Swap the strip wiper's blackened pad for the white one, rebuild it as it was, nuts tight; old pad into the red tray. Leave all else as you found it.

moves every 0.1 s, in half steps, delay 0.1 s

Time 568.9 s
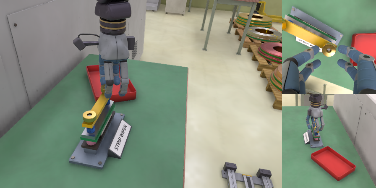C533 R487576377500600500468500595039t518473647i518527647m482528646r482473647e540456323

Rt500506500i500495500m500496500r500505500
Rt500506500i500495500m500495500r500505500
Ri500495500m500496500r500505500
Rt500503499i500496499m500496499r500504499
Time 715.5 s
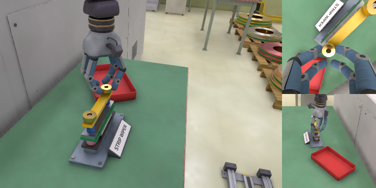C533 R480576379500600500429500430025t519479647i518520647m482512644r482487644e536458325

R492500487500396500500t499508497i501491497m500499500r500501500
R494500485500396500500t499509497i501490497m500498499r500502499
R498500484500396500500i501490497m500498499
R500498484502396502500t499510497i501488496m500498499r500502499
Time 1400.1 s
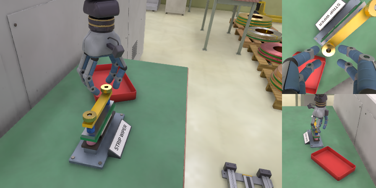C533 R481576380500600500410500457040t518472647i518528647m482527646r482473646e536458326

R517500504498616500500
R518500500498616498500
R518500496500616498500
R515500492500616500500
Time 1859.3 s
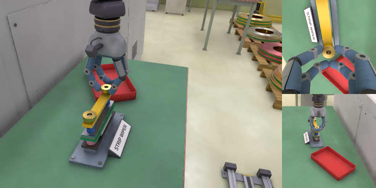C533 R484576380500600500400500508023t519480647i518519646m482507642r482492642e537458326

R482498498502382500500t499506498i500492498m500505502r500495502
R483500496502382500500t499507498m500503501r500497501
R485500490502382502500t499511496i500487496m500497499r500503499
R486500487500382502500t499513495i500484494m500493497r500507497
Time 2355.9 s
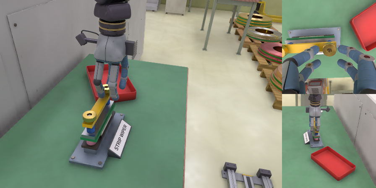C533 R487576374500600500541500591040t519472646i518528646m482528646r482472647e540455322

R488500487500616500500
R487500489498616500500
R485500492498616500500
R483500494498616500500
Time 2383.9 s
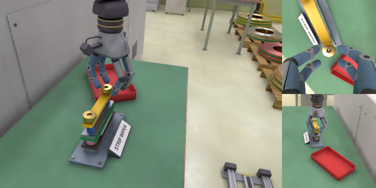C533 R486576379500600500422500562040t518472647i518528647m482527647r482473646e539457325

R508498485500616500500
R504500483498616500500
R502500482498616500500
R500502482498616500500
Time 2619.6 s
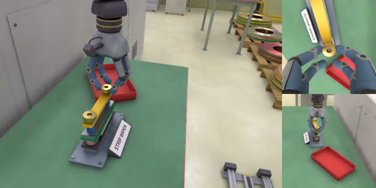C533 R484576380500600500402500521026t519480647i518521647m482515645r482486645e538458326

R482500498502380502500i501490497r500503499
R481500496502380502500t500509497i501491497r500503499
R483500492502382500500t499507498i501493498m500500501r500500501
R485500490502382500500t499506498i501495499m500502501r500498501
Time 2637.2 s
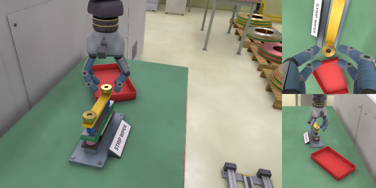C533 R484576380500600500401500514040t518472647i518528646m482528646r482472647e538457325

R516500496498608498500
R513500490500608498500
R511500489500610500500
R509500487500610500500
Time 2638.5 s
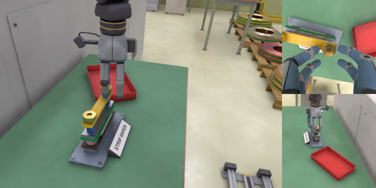C533 R488576376500600500492500600039t518473647i518528646m482528646r482472647e540455323

Rt500505500i500495500r500505500
Rt500505500i500495500m500496500r500505500
Rt500504500i500501500m500496500r500505500
Rt500503499i500494498m500496499r500504499
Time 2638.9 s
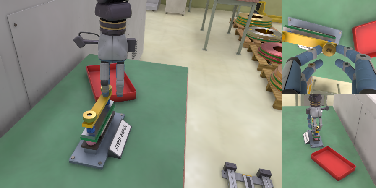C533 R488576376500600500492500600027t518479647i518522647m482521646r482479647e540455323

Rt500507497i500487496m500491497r500509497
Rt500511495i500481493m500486494r500514494
Rt500510496m500488495r500512495
R500500500500494500500t500512496i500481493m500491497r500509497
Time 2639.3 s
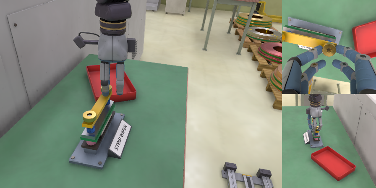C533 R488576376500600500492500600024t518481646i518521646m482510643r482490643e540455323

R500500502500486500500r500504499
R498498504500468500500
R497498508500450500500t500511496i500481494m500498499r500502499
R495500511500426500500t500510497i500483495m500499500r500501500
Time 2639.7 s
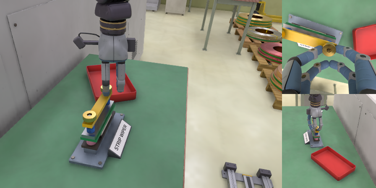C533 R488576377500600500477500597024t519481646i518521646m482506642r482493642e540456323

R493500513500406500500t499509497i500484495m500500501r500499500
R491500513500392500500i500486495m500501501r500498501
R489500511502388500500t499508497i500487496m500503501r500497501
R485500508502388502500t499507498i500489497m500504501r500496502
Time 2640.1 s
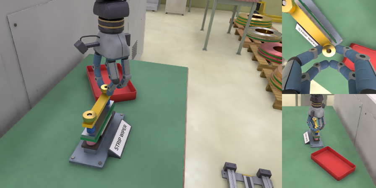C533 R486576379500600500422500563024t519480647i518520647m482507643r482492643e538457325

R485498508502386502500t499506498i501490497m500504501
R485500506500386500500i501490497
R484500500502388500500t499507498i501489497r500499500
R484500498502388500500i501489497m500499500r500501500
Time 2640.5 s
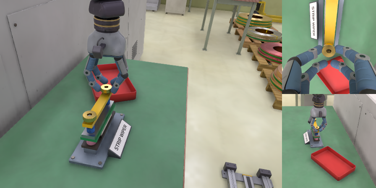C533 R483576380500600500401500489024t519479647i518520647m482511644r482488644e537458326

R485500492502388500500t499509497i501487496m500498499r500502499
R485500492500386500500i501487495m500497499r500503499
R486500487500386500500i501488496m500499500r500501499
R490500485500388500500t500508497i501489496
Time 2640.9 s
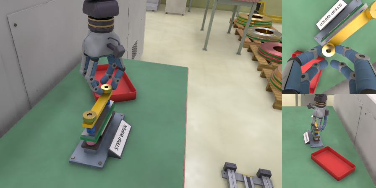C533 R480576379500600500430500429024t519479647i518520647m482510643r482490644e536458325

R490498485502388502500i501490497m500502501r500498501
R496500482500388502500t500507498i501492498m500503501r500497501
R502498482500388502500t499509498i501489497m500501500r500499501
R502500484500398500500t499511497i501487496m500497499r500502499
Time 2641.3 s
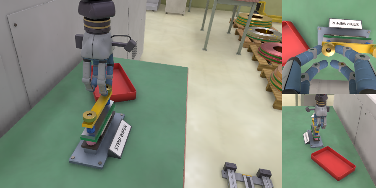C533 R479576376500600500500500400025t519479647i518520647m482510644r482489644e535458324

R505500487502418500500t499511496i501487495r500504498
R503500492500446500500t499510496i501488496m500498499r500502499
R502500496500474500500t499508497i502490497m500502501r500498501
R500500500500492500500i502492497m500503501
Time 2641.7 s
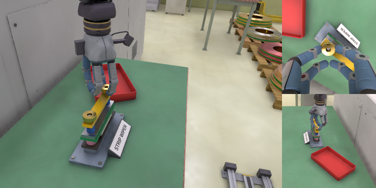C533 R480576373500600500557500418024t519479647i518519647m482508643r482491643e536457322

Ri502491497
Ri502490497m500501500r500499500
R500500500500504500500t500504499i501495499
R500500500500508500500t501500500i500499500m500499500r500501500
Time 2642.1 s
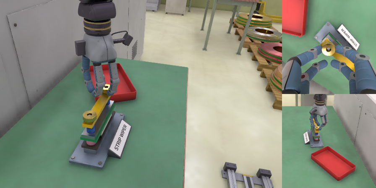C533 R480576373500600500558500418024t518479647i518520647m482511644r482489644e536457322

R498500502500520500500t500499500i500501500m500499500r500500499
R496500504500534500500m500501500r500499500
R497500508500558500500t500499500i500501500
R498500514500588500500i500501500m500502500r500498501
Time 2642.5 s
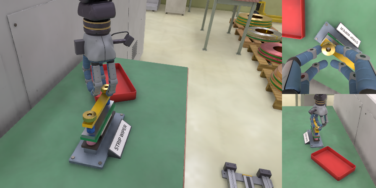C533 R479576374500600500542500409028t518477647i518522647m482511644r482489643e536457323

R500500516498608500500t500495500i500505500m500506501r500494501
R500500518498614500500t500493500i500507500m500513502r500487502
R504500518498616500500t500495499m500514502r500487502
R508502515500616498500t500499500i500503500m500511502r500489502
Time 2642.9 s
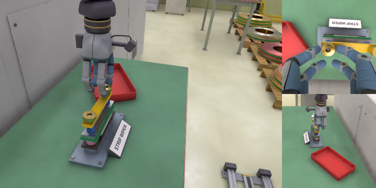C533 R479576377500600500470500405038t519472647i518526647m482519645r482481645e535458325

R512500513500616498500t500501500
R513500511500616500500t500501500m500503501
R515500510498616500500m500502500
R517500506498616500500r500499500
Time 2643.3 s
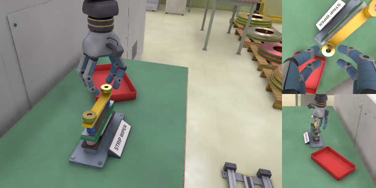C533 R481576380500600500410500457040t519472647i518528647m482527647r482473646e536458326

R518500502500616500500
R518500498500616500500
R515502494498616500500
R515500490498616500500
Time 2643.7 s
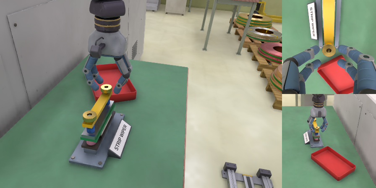C533 R485576380500600500407500536040t519472647i518528647m482528646r482472646e538457325

R513500488500616500500
R511500487500616500500
R508500483498616500500
R504500481498616500500
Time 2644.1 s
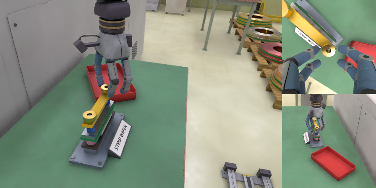C533 R487576378500600500453499588040t519472647i518528647m482528646r482472646e540456324

R500500484498616498500
R496500484498616498500
R494500485500616500500
R490500485500616500500
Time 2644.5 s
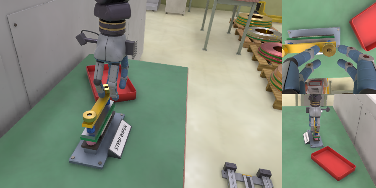C533 R487576374500600500541500591040t519472647i518528647m482528646r482472646e540455322

R488500487500616500500
R485500490498616500500
R483500492498616500500
R481500496498616500500
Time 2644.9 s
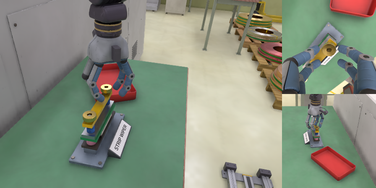C533 R485576372500600500590500543040t519472647i518528647m482528646r482472646e539455321

R482500500500616500500
R484500504500616500500
R489502505498592500500
R494500503498548500500
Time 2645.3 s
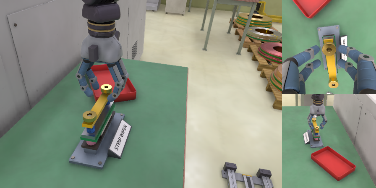C533 R481576372500600501589501455040t519472647i518528647m482528646r482472646e537456321

R498500500
hold
hold
Rt500504500i500496500m500497500r500503500
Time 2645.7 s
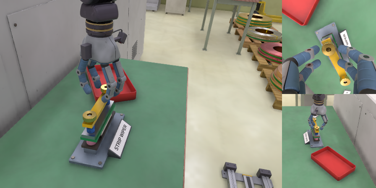C533 R481576372500600500583500445040t519472647i518528647m482528646r482472646e537456321

Rt500505500i500494500m500493500r500505500
Rt500505500m500494500
Rt500505500i500494500r500505500
Rt500505500i500495500m500496500r500505500
Rm500496500r500505500
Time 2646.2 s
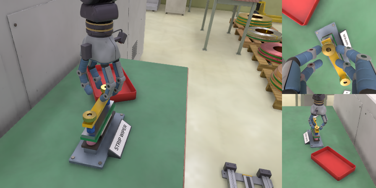C533 R481576372500600500584500445028t519478647i518522647m482522646r482478646e537456322

Rt500503499i500495498m500496499r500503499
Rt500507497i500488496m500491497r500508497
Rt500512495i500482493m500486495r500513495
Rm500488495r500512495
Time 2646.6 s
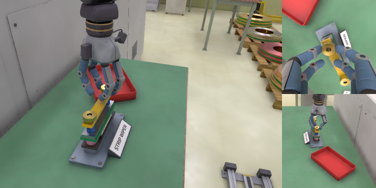C533 R481576372500600500584500445025t519479647i518520647m482515645r482484645e537456322

R500500500500496500500t500513496i500481494m500491497r500510497
R502500500500486500500r500505499
R504500498500470500500r500503500
R508500497502450500500t500511496i500483494m500499500r500501500
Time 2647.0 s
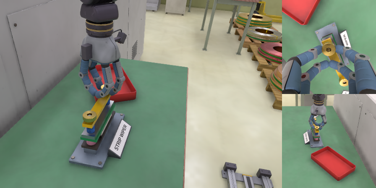C533 R481576372500600500586500448024t519480646i518520647m482507642r482493642e537456322

R512500497502426500500t500509497i500486495m500502501r500498501
R514500498500402500500t499507498i500489497m500504502r500495502
R516500500500388500500t499506498i500491497m500506502r500494502
R517500504502382500500i500491498m500506502r500494502
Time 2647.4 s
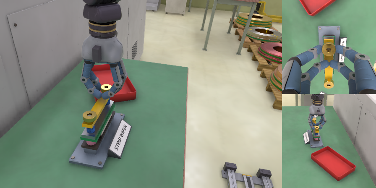C533 R483576371500600500600500494025t519480647i518520647m482508643r482492643e538455321

R517498508502380500500t499504498i500492497m500505501r500495501
R514498513500380500500t499505498i500490497m500502500r500498500
R512500515500382500500t500507498i500486495m500497499r500503499
R508500515500382502500t500511497i500482494m500492497r500508497
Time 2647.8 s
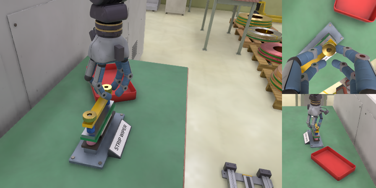C533 R487576373500600500565500576025t518480646i518521647m482514644r482486645e540455322

R506500515500382500500t500513496i500481493m500491497r500509497
R502500518502380500500t500510496i500483494m500495498r500505498
R500500516502380500500t499510497i500484495m500499500r500501500
R500500516500380500500t499508497i500487496m500503501r500497501
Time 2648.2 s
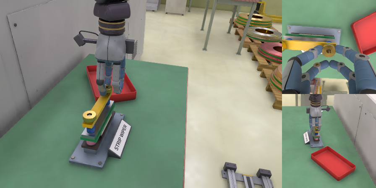C533 R487576376500600500488500599024t520480646i518520647m482507642r482493642e540456323

R492500515500382500500t499506498i501489496m500504502r500496502
R489500513500380500500i501490497m500505502r500495502
R487500512502380500500t499505499i501492497m500505502r500495502
R485500508502380500500i501491497
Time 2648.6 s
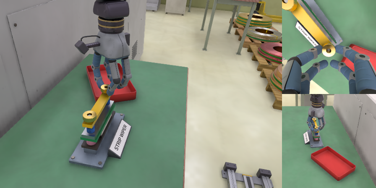C533 R486576379500600500419500558024t519480647i518520647m482511644r482489644e538457325

R485500506502382502500t499506498i501491497r500498500
R482500500500382500500t499505499i501493498m500502501r500498501
R482498498500382500500i501493498r500498500
R481500494500380500500i501493498m500502500
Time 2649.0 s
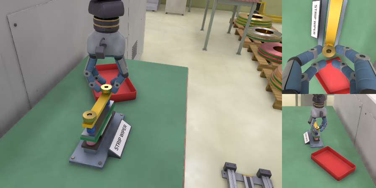C533 R483576380500600500401500490025t519479647i518520647m482514645r482486645e537458326

R485500490502380502500i501493498
R486500487502382502500
R490500485502382500500t500506498i501494498
R492500485500382500500
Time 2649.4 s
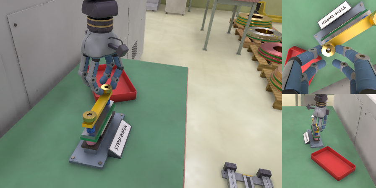C533 R480576378500600500449500414025t519479648i518520647m482515645r482484645e535458325

R496500482500382500500i501493498m500498500r500501500
R500500482500382500500i501493498m500499500
R502500482502392500500t499507497i501491497m500498499r500502499
R505500487500414500500i501491497m500498499r500502499
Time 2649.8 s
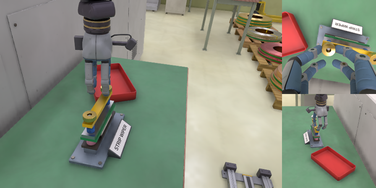C533 R479576375500600500518500402025t519479647i518520647m482514645r482485645e535458323

R503500492500446502500t499508497i501490497m500498499r500502499
R502500496500476500500t500510497i501488497m500496499r500504499
R502498498500492500500t500510497i501486496m500495499r500505499
R500500500t500512496i501485495m500494498r500506498
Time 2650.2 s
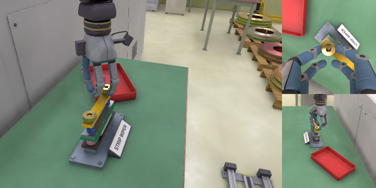C533 R480576373500600500558500418024t519479647i518520647m482512644r482488644e536457322

Rt499513496i501484494m500494498r500506498
Rt499512496i501485495m500497499r500503499
R500500500500504500500t500506498i501492498m500501500r500499500
R500500500500510500500t500499500i500499500m500502501r500498501
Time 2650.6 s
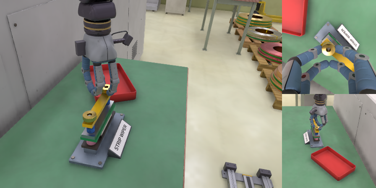C533 R480576373500600500558500419024t519480647i518519647m482507642r482493642e536457322

R498500502500520500500i500501500m500502501r500498501
R496500504500534500500t500499500m500502501r500498501
R497500510500560500500i500501499m500503500r500497500
R498500514500588500500t500499500i500501500
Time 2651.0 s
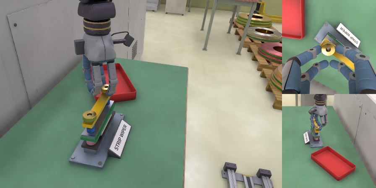C533 R479576374500600500542500409028t519477647i518521647m482509643r482491643e536457323

R500500516500608500500t500495500i500505500m500506501r500494501
R500500516498616500500t500493499i500508499m500514502r500487502
R504500518498618500500t500495500i500506500m500515503r500486503
R508502517498620500500t500499500m500512502r500488502
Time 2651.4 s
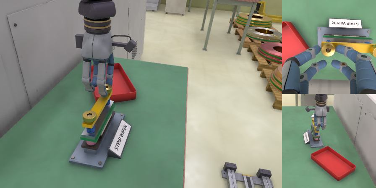C533 R479576377500600500469500405038t519472647i518526647m482518644r482482644e535458325

R512500515500620500500t500501500m500507501
R513500511500618498500r500496501
R515500508498618498500m500502501
R517500504498618500500
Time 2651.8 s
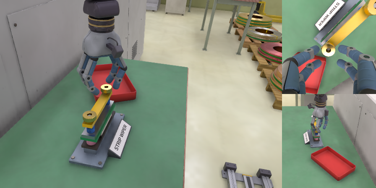C533 R481576380500600500409500459040t519472647i518528647m482527646r482473646e536458326

R518500500500618500500
R518500498500618500500
R518502496498618500500
R517500490498618500500
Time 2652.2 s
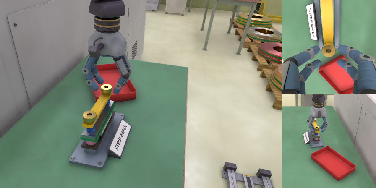C533 R485576380500600500408500540040t519472647i518528647m482528647r482472647e538457325

R513500486500618500500
R508498485500618500500
R507500487498592500500
R503500494498550500500
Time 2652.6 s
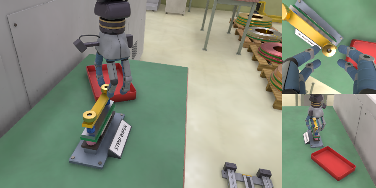C533 R487576377500600500466500594040t519472647i518528647m482528647r482472647e540455323

hold
hold
hold
Rt500504500i500496500m500496500r500504500
Rt500505500i500494500m500494500r500505500
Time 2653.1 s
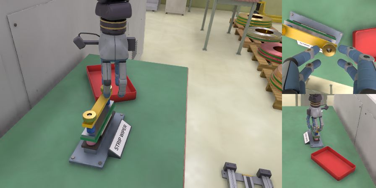C533 R488576377500600500478500598040t519472647i518528647m482528647r482472647e540455323

Rt500505500r500505500
Rt500505500i500494500m500494500r500505500
Rt500505500i500494500m500495500r500505500
Rt500502499i500496499m500497499r500503499
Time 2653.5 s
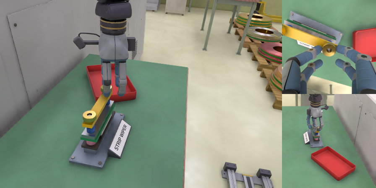C533 R488576377500600500478500598029t519478647i518523647m482522647r482477647e540455323

Rt500505498i500491497m500492497r500508497
Rt500509496i500485494m500487495r500513495
R500500500500494500500t500511496i500483494m500486495r500514495
R500500502500486500500t500512496i500482494m500489496r500511496
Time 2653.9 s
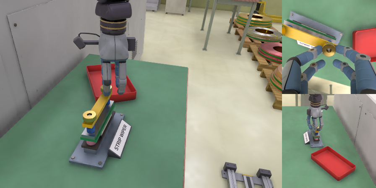C533 R488576377500600500478500598025t519480646i518521646m482511644r482488643e540455323

R498500504500468500500
R497498506502448500500m500497499
R495498509502428500500r500502499
R493500511502410500500
